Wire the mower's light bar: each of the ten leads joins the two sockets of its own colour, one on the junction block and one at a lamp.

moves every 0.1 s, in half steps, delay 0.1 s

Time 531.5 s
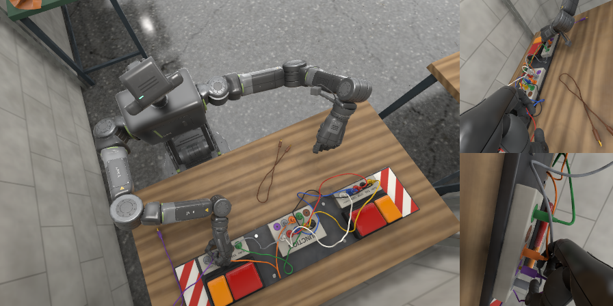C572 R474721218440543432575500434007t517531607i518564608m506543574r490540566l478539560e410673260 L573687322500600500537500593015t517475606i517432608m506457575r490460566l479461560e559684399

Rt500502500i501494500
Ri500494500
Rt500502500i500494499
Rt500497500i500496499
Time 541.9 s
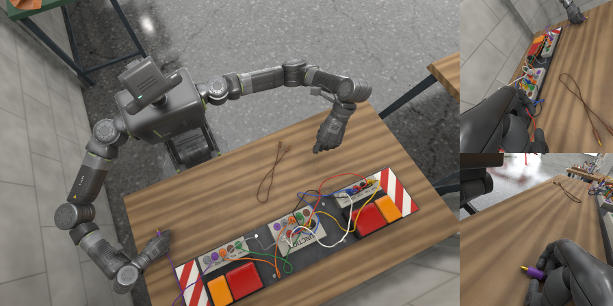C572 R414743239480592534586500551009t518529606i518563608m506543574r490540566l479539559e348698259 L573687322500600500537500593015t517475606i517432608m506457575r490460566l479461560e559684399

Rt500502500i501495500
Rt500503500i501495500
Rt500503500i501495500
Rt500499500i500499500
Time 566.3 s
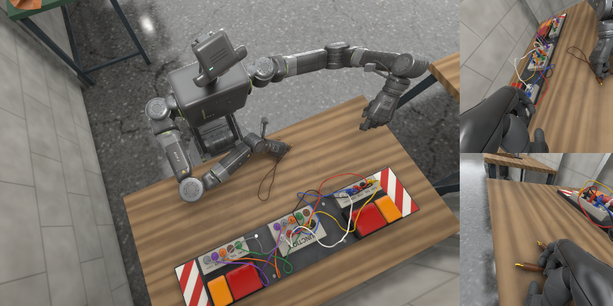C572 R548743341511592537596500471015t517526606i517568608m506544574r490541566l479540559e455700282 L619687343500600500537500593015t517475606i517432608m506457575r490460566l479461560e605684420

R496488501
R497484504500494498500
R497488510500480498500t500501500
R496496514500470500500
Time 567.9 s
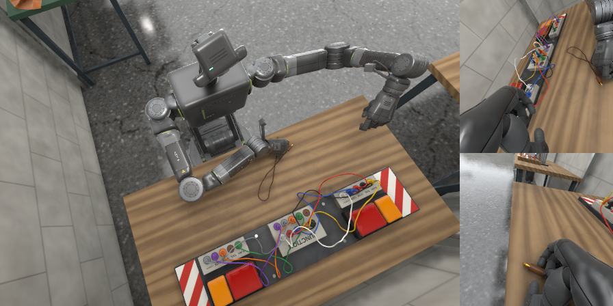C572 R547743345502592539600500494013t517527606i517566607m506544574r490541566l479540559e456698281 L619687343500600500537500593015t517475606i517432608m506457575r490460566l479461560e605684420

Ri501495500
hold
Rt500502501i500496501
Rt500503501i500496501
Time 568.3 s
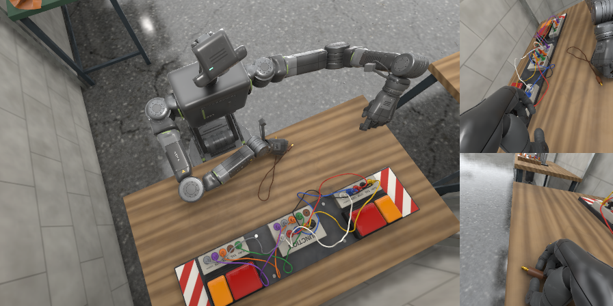C572 R547743345502592539600500494006t518531606i519560607m507544574r490541566l479540559e456698281 L619687343500600500537500593015t517475606i517432608m506457575r490460566l479461560e605684420

Rt500504500i500495500
Rt500504498i501495497
Rt501515491i503486490m500500497r500500497l500500498
Rt503524484i505478482
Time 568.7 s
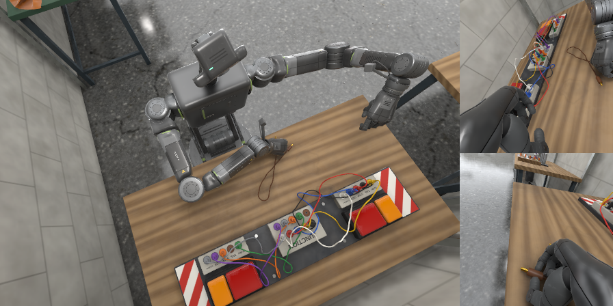C572 R547743345503592539600500494003t518533606i518558608m507544574r490541566l479540559e456698281 L619687343500600500537500593015t517475606i517432608m506457575r490460566l479461560e605684420

Rt503525484i505477483m500500497r500500497l501500497
Rt503522487i504479486m500500497r500500497
Rt502517491i503483490m500500497r500500497l501501498
Rt502515492i503485491m500500497r500500497l500500498
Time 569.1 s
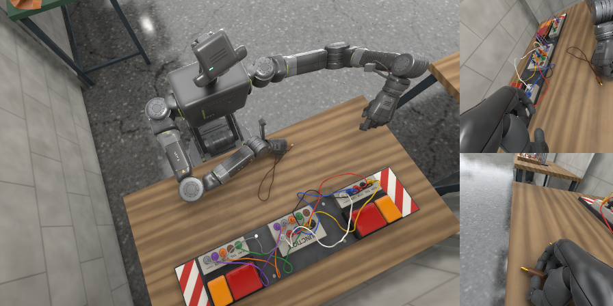C572 R547743345502592539600500494000t518535605i519557607m507544570r490540562l479540556e456698281 L619687343500600500537500593015t517475606i517432608m506457575r490460566l479461560e605684420

Rt502518490i503482489m500500497r500500497l500500498
Rt503520487i504480486m500500497l500500498
R498496500t503524484i505477483m500500497r500501497l500501498
R498490500t504526481i506475480m500500497l500501498
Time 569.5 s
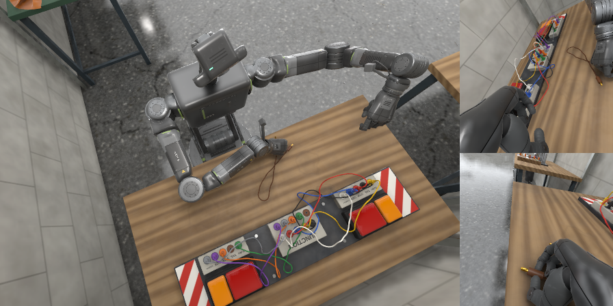C572 R547743345502592539600500494001t518535606i519557607m507544566r490540559l479540553e456698281 L619687343500600500537500593015t517475606i517432608m506457575r490460566l479461560e605684420

R498478500t504525483i506476482
R496460499t503521486i505479485m500501497r500501498l500501498
R493446495t502517490i504482489r500501497
R489434489t502513493i503486492m500501498l500501498e493456491
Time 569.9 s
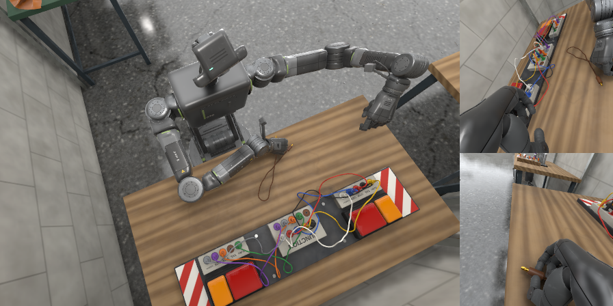C572 R547739344502592539600500494000t518535606i519557607m507544563r490541557l478541551e456696281 L619687343500600500537500593015t517475606i517432608m506457575r490460566l479461560e605684420

R485424476496502501500t502512494i503487493r499501499l500501499e487442490
R477412463488506500500i503487492r499502500e479428489
R468410449478510501500t501514492i503486491m500500501l500500501
R462418438469514504500r500501501
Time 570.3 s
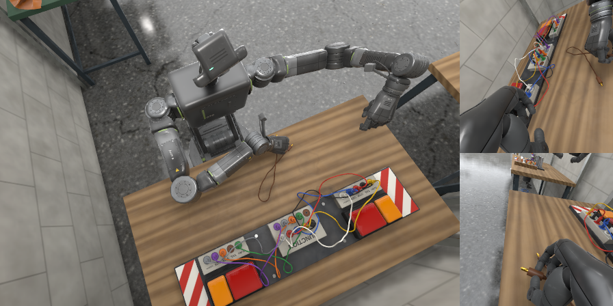C572 R544724339503594535600500492001t518534606i518557608m507545561r490543555l478543550e452684279 L619687343500600500537500593015t517475606i517432608m506457575r490460566l479461560e605684420

R457424428465516505500t502517490i504483489
R456436424465518507500t503520488i504481487
R454446419465518507500t504522486i505479485
R454456417464518509500t504524483i506477482e461436507
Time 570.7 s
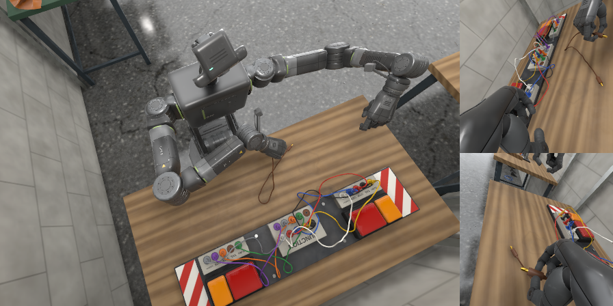C572 R535708322502600509598500479001t518535606i519557608m507545562r490544556l478542551e442665278 L619687343500600500537500593015t517475606i517432608m506457575r490460566l479461560e605684420

R452462417464518511500
R453468415464518511500t502520487i504481486m500500499r500500499l500500499
R453472415466518512500t502516491i504484490m500501498r500501498
R453478415466518514500t501513493i503486492m500500499r500500499
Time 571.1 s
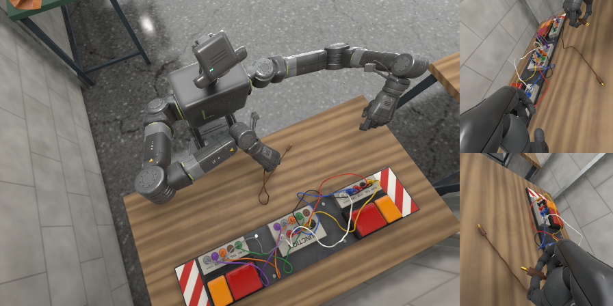C572 R527701306496599487595500469001t518535606i519557607m507545562r490543556l478542550e436657279 L619687343500600500537500593015t517475606i517432608m506457575r490460566l479461560e605684420

R454482417466518516500t501512493i502487492l501500500
R455486415466518516500i503487492m500499501r500500501l501500501e480468512
R455490413468516516500t501514492i502486491m500500501
R455494413468516516500t502513493i501487492
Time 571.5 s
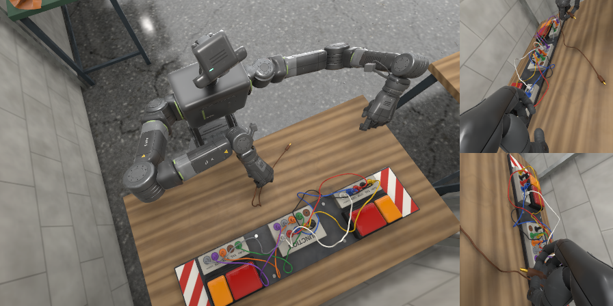C572 R516697284482591463589500455001t517535606i520557608m507545561r490544555l478542550e429649281 L619687343500600500537500593015t517475606i517432608m506457575r490460566l479461560e605684420

R453498413467518518500m500500501
R455502415469518520500t502514492i503486491
R457506416469518520500r500499500
R457510416469518522500e506494503
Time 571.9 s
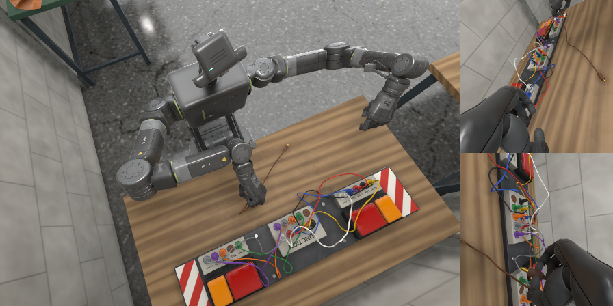C572 R507697265465578448583500444001t518534606i519556608m507545562r490544556l478542550e427649282 L619687343500600500537500593015t517475606i517432608m506457575r490460566l479461560e605684420

R457514416471518522500t503517490i504484489e510498501
R457516416471518522500e514506498
R458524418473516523500e517514494
R458532420473518525500t502520488i504482488e523518493
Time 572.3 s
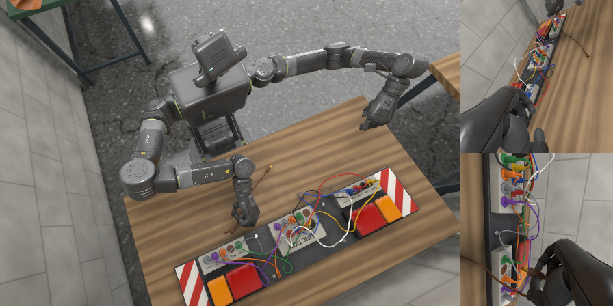C572 R499699249449561440576500435001t518534606i519556608m507545562r490543556l478542550e429649282 L619687343500600500537500593015t517475606i517432608m506457575r490460566l479461560e605684420

R460540422475516525500t503522485i505479485e531526492
R465548431479514521500t504525483i506477482e530532490
R471556446486510516500t504527481i506475480
R481554463t503524484i505477483
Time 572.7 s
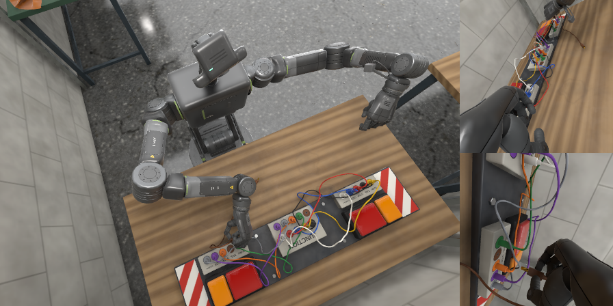C572 R490708231432539438567500426001t518535606i519556607m507545562r490543556l478542550e435656279 L619687343500600500537500593015t517475606i517432608m506457575r490460566l479461560e605684420

R488546482
R493522493t502520487i504480486m500501499r499501499l500500499
Rt502518490i504482489m500501498r499501498
Rt501517491i503483490m500500499r500501499
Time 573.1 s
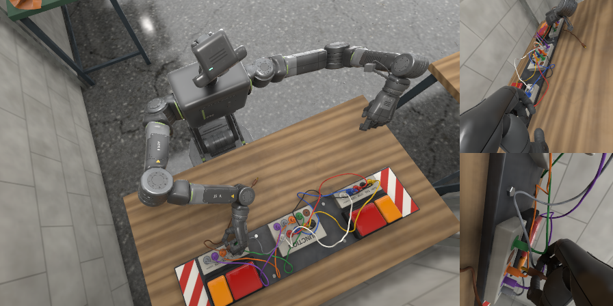C572 R488716227430536438566500425001t518535606i519557608m507546562r490543555l478542550e435660278 L619687343500600500537500593015t517475606i517432608m506457575r490460566l479461560e605684420

Rt501514493i503485492
Rr500500501l501500501
Ri503485491m500500501
Rt502515492
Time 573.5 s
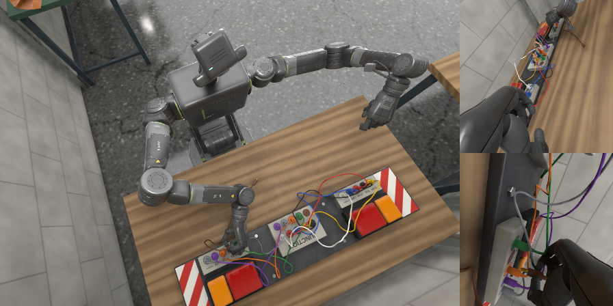C572 R488716228430536438567500425001t517534606i518556608m507545561r490544555l478542550e435660278 L619687343500600500537500593015t517475606i517432608m506457575r490460566l479461560e605684420

R496498503
Rt502516491i503484490
R498498502498500500500t503519489i504481488
Rt503522486i504479485
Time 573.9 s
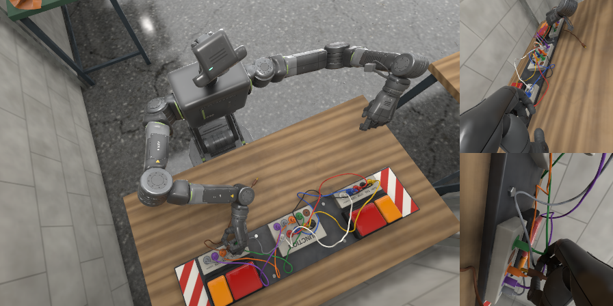C572 R488716228430536438567500425002t517534606i519556608m507546562r490544556l478542550e435660278 L619687343500600500537500593015t517475606i517432608m506457575r490460566l479461560e605684420

Rt504525484i505477483
Rt503522486i505479485
R496500501t503524484i505477483
R498508502498500500500
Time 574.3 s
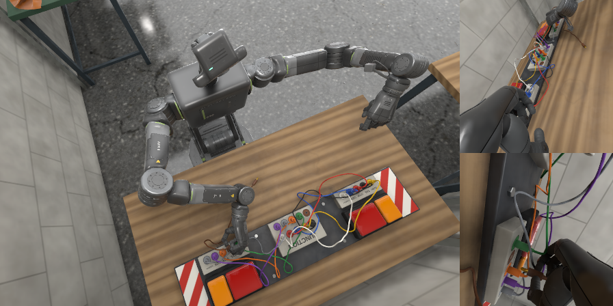C572 R488716228430536438567499425001t517535606i518556608m507546562r490544556l478542550e435660278 L619687343500600500537500593015t517475606i517432608m506457575r490460566l479461560e605684420

R498518502494500497500t503520488i505481487m500500499r500500499l500500499
R498524502494500497500t503518490i504483489
R498524502494500497500t503521487i505480486l500499500
R498518502t503523485i505478484m500500501l500500501
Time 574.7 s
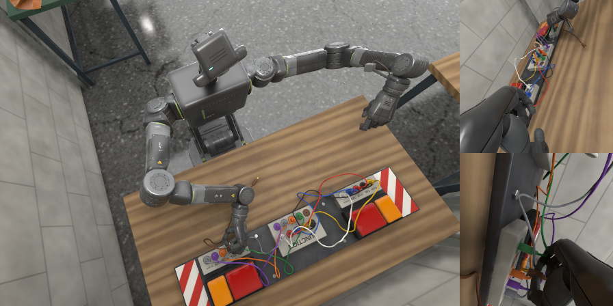C572 R488719228431535437566496425001t517535606i518556608m507546561r490544555l478542550e436662278 L619687343500600500537500593015t517475606i517432608m506457575r490460566l479461560e605684420

R498512502t504526482i506476481r500500501e512502502
R501508490t504528480i506474479
R505504480t505529478i507473477
R502502484
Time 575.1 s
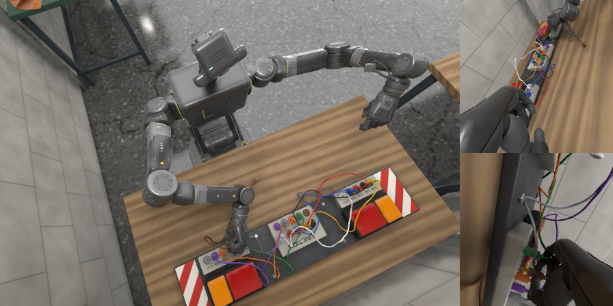C572 R489721226431535437566494425001t517535606i518556608m507546562r490544556l478542551e438664277 L619687343500600500537500593015t517475606i517432608m506457575r490460566l479461560e605684420

R501500494
Rt504527480i506474479
hold
Rt504528478i507473477
